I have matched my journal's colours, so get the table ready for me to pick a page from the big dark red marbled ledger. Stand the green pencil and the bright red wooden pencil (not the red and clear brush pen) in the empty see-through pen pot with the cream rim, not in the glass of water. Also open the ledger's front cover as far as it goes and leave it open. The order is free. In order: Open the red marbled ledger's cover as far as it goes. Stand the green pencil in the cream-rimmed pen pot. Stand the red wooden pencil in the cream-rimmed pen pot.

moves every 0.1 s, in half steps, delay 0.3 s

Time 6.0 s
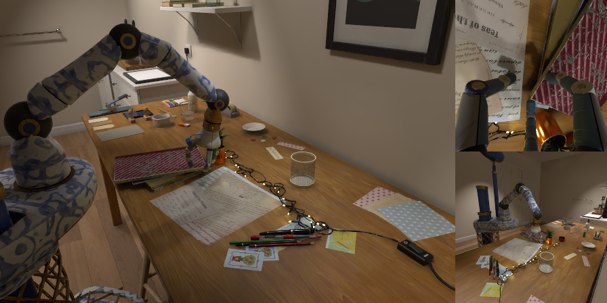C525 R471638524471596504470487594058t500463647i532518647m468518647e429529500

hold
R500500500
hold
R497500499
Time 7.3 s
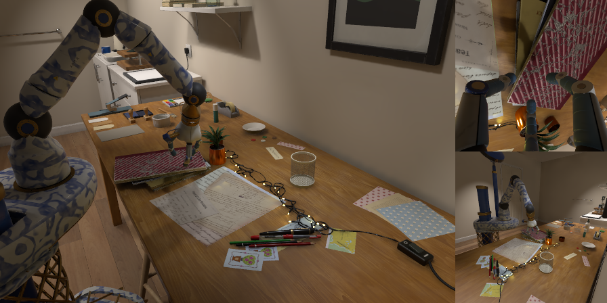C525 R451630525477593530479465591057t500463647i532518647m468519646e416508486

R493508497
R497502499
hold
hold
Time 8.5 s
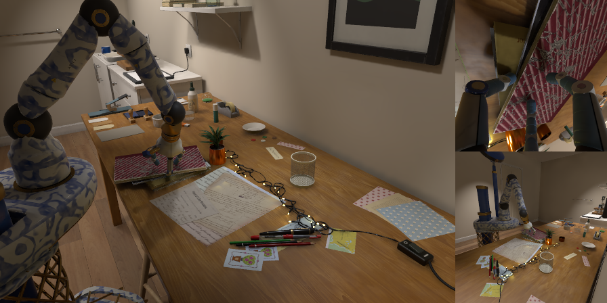C525 R440638524476590537480458589057t500463647i532518647m468519646e420511483

R503472498530506517500
R505464497532508517500
R503452501533508519500t500503499
R503442505533506519500
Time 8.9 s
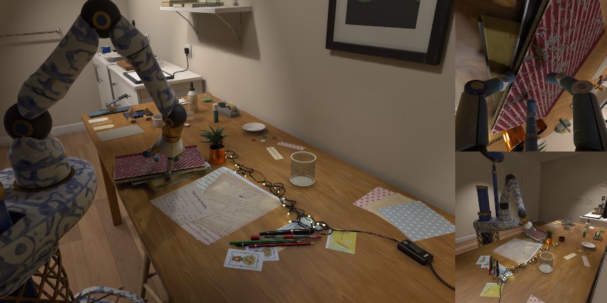C525 R440634526471582550486445582059t500461647i532518647m468518646e423512477

R501430513527506516500
R497422521518504510500
R489420535502500503500t500502500
R484422549487496499500
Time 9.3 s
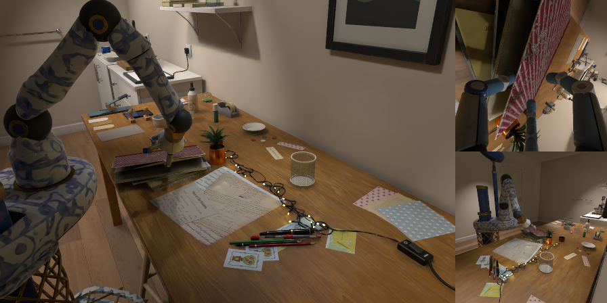C525 R441624527465566567497428569058t500463646i532518647m468518646e424513470

R474428559479494492500
R463436564474492488500t500501500
R448446564470492486500
R438456559469492482500t500500499
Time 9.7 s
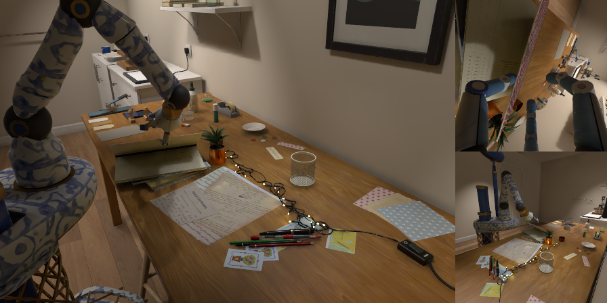C525 R438607536464567565498430571057t500464646i532518647m468518646e414504471

R427466554473494479500t500499500
R423476547478496481500
R420486539481496481500
R421492536484498482500
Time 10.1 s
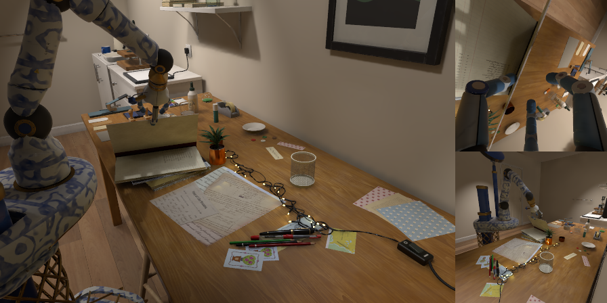C525 R426596548470584546485448584057t500464646i532518647m468518646e396496479

R419494537488498481500
R427498537492498484500
R456500524495500492500
R485500507
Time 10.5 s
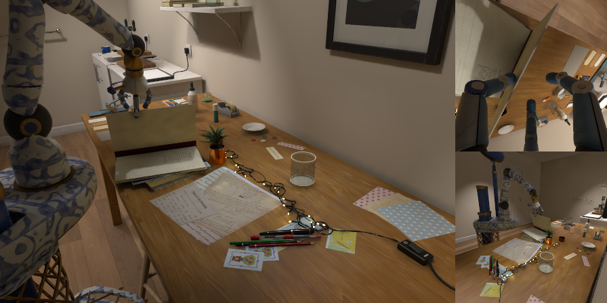C525 R407594557484593533476464590058t500463647i532518647m468518646e379491480

hold
hold
R463504516498498494500
R432510534496496486500
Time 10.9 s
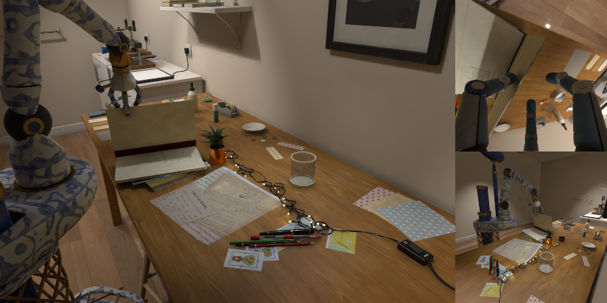C525 R401594560488595530475468591057t500463647i532518647m468518646e377491480

R436510545496494479500
R462508553497492476500
R474512559495486470500
R473520565493482464500
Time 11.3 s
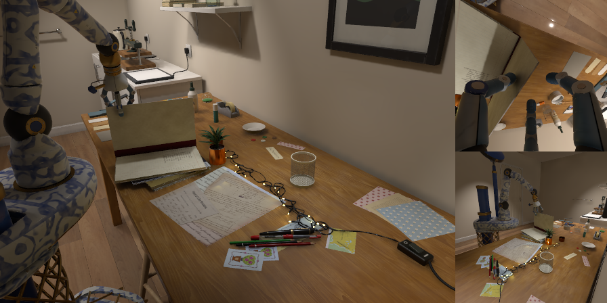C525 R391596566496596528470472591057t500463647i532518647m468518646e375491483

R470530569495480458500
R469538567494478454500
R470544564490474452500
R472550560488472451500
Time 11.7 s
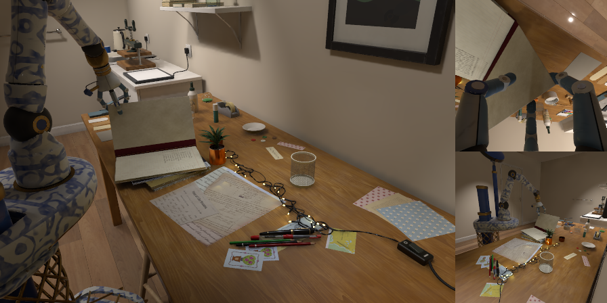C525 R387599578514596524455484588058t500463647i532519647m468518646e376494492

R477556553487472454500
R480560546485472455500
R483564540481472460500
R483566532477472465500
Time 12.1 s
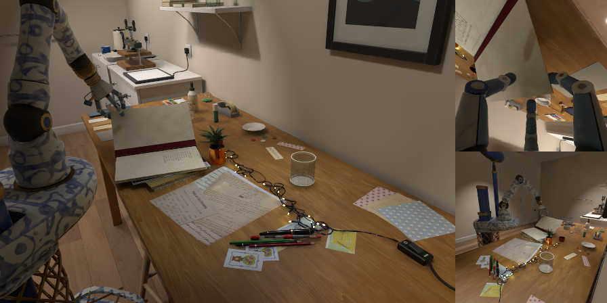C525 R381609592542588522438510578058t500463647i532519647m468518646e369502512

R487566525477472467500
R489564519475470468500
R491560513476472473500i500499499
R495554508477478479500
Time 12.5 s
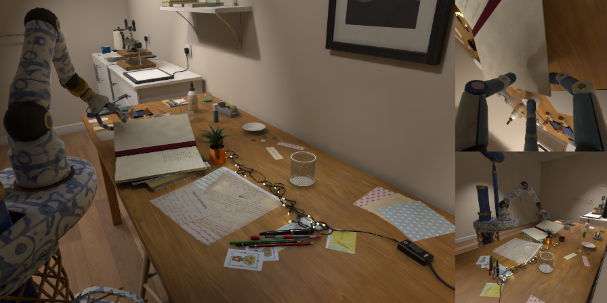C525 R378622600560577521430539560058t500463647i532519647m468518646e359517529

R498544504482484483500i500498499e490546525
R499532503486486490500i500498500e495532518
R500518500e495516508
R499506498499498498500e498504501
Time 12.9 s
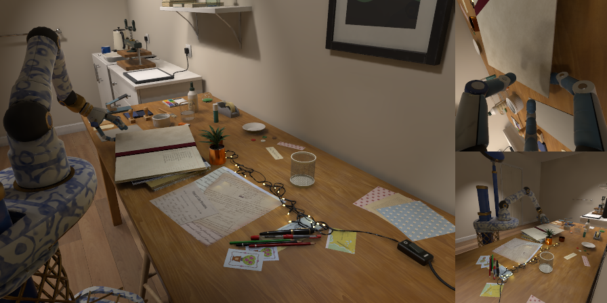C525 R376635603570569520430560538058t500463647i532519646m468518646e352531538

Ri499499500
R502498499
hold
hold
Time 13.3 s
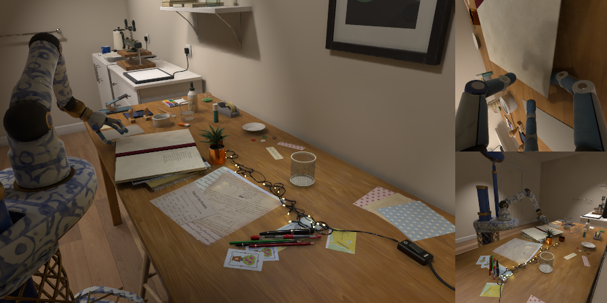C525 R376638603572567521431564532058t500463647i532518646m468518646e351535540

hold
R502498499
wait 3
R486502497
R473502491
R465502489
R462500489
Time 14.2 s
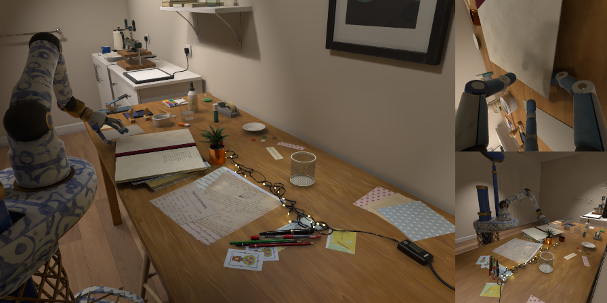C525 R375638603571567521431564532058t500463647i532518646m468518646e351535540

R452496488
R447484484i500501500
R453462485
R465442489
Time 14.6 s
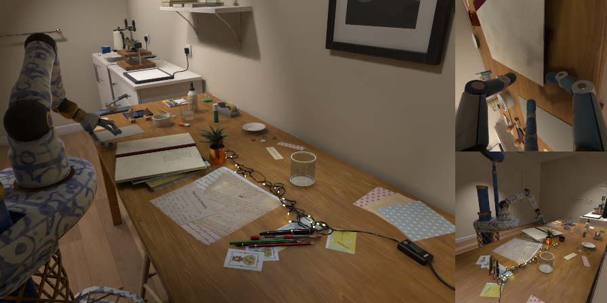C525 R366638600571567521431564532057t500463647i532518646m468518646e346535539

R478432495
R492426498
R500424500
R503426501
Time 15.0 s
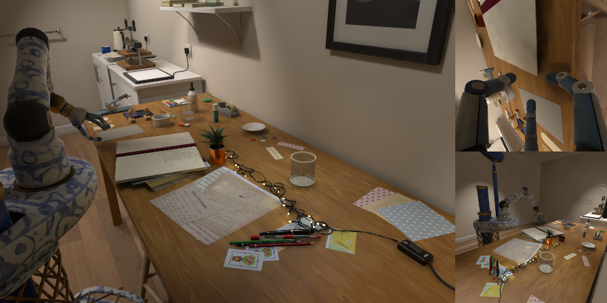C525 R358629598571567521430564532057t500463647i532519646m468518646e344531536

R503442501
R503460501
R501480502
hold
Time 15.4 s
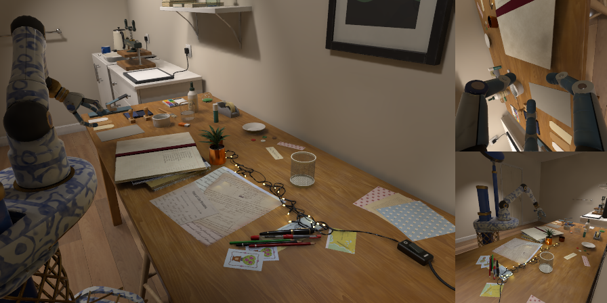C525 R358613598571567521430564532057t500463647i532519646m468518646e346522530

R500500500
hold
hold
Rt500493502i506503502m494503502
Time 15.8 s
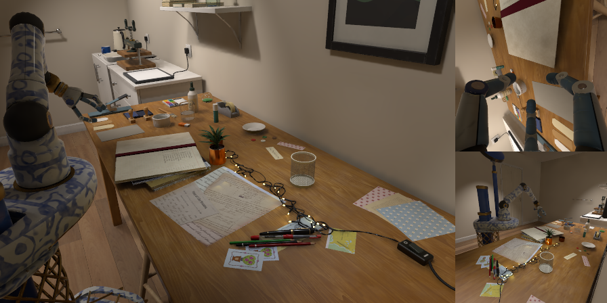C525 R358609598571567521431564532057t500463647i532519646m468518646e347519528

Rt500479504i518510504m481511504
Rt500464502i531518502m469518502
Rt500464498i530517499m468519498
Ri523513496m477513496
Rt500488497
hold
